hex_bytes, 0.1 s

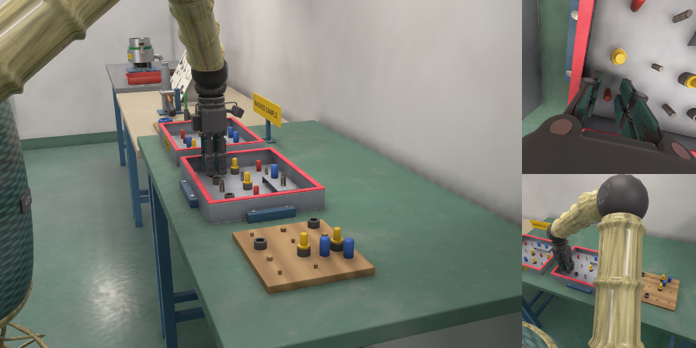R -124 397 1283, -1 100 1, 29 1 -96, 31. Camera 428, -1 31 95, 100 2 0

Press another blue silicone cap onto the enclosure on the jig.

80B82A7587FF7FE81DB8C
